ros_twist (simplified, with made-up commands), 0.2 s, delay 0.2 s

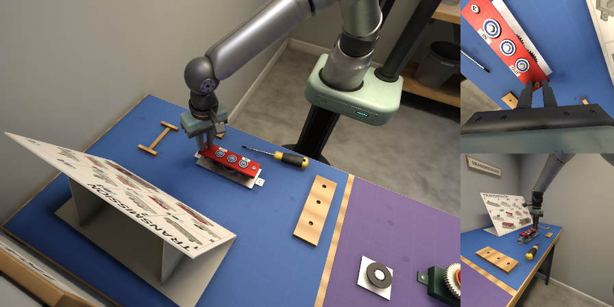R 576 -270 931, 0 0 -100, 86 -52 0, 18. Camera 977 -17 1496, -56 -25 -79, -45 89 5

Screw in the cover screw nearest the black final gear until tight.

twist: {linear: {x: 0.000, y: 0.000, z: 0.000}, angular: {x: 0.00, y: 0.00, z: 2.22}}
gripper: {position: 0.018}
